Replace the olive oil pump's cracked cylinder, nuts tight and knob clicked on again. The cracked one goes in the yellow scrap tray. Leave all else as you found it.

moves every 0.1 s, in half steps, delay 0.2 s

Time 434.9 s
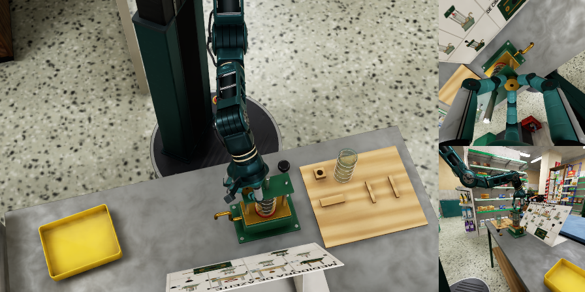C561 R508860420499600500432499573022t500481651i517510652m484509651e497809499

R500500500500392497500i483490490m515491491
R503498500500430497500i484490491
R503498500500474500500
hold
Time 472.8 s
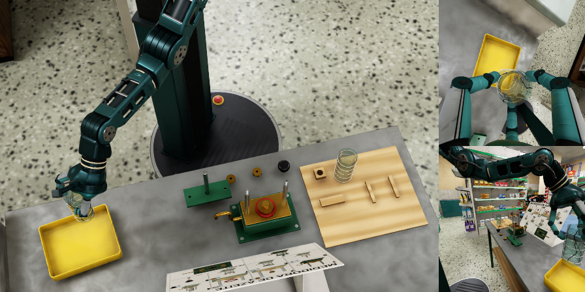C561 R400861414455589494482497598052t500467652i530517652m470517652e459803490

R500542500i490487496m507495498e500544500
R500544500i490487496m507495498e500544500
R501542501i490487496m507494498e500544500
R500538500i490487496m507494498e500542500
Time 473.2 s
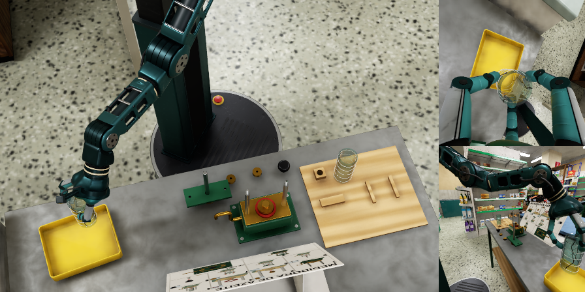C561 R400870414455589494482497598052t500467652i530517652m470517652e459812490

R500538500i490487496m507494498e500542500
R500534500i490487495m507494497e500544500
R501524501i490487495m507494497e501540501
Ri490487495m507494497
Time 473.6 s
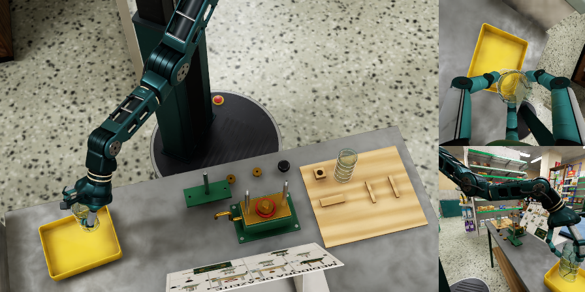C561 R400878414455589494482497598052t500467652i530517652m470517652e459821490

Ri490487496m507494498
Ri490488496m507494498
Ri490488496m507494498
Ri490488496m507494497
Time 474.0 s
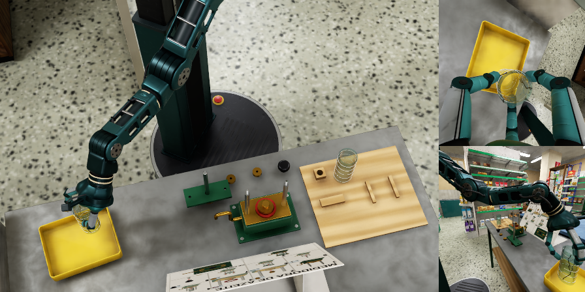C561 R400880414455589494482498598051t500467652i530517652m470517652e459826490

R500504500i490488496m507494497
R500520500i490488496m507494497
R500536500i490488496m507494498
R501544501i490488496m507494498
R501540501i490488496m507494498
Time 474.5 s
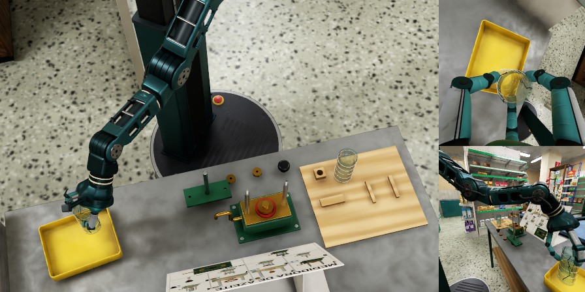C561 R400883414455589494482497598051t500467652i530517652m470517652e459825490

R500528500i490488496m507494498
R500518500t500508497i492491497m505496498
R500510500t500503499i497497499m502499499
Rt500499500i501500500m499500500
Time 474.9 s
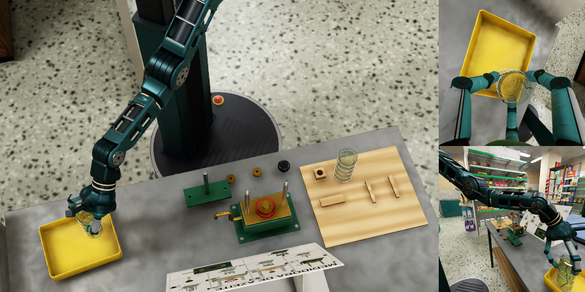C561 R400891414455589494482497598051t500467652i530517652m470517652e458823488

Rt500499500m499501500
Rt500498500i501501500m498501500
Rt500498500i502501500m497501500
Rt500494500i505503500m495503500
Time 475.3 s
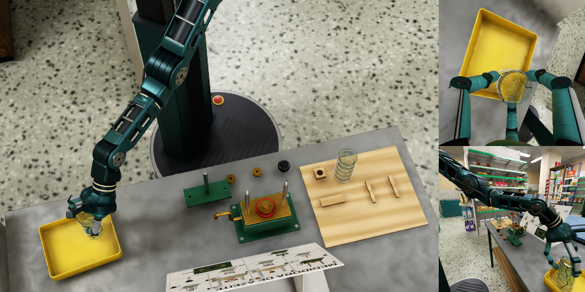C561 R400892414455589494482498598055t500464652i532518652m469518652e458823488

Rt500487500i510506500m491505500
Rt500484500i514508500m487508500
Rt500486500m488507500
Ri508504500
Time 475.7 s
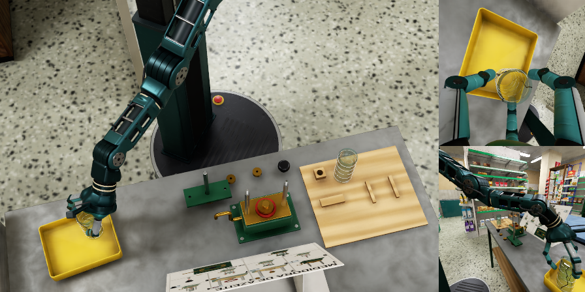C561 R400892414455589494482498598071t500455652i538522652m463522652e458823488

hold
hold
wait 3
R500496500
R500486500e500490500
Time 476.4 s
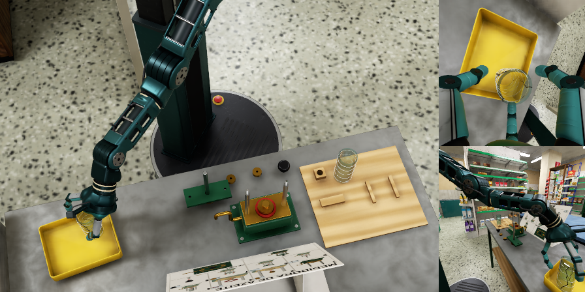C561 R400892414455589494482498598094t500445652i548528652m453527652e458823488

R500474500e500474500
R501460501e501464501
R500450503e503462503
R500448503e503460503
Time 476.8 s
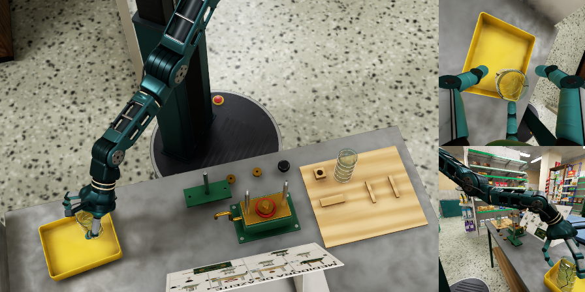C561 R400886414455589494482498598094t500445652i548528652m453527652e458819489

R500450500e501458501
R500456500e501458499
R500460500e500456497
R500458500e500456500
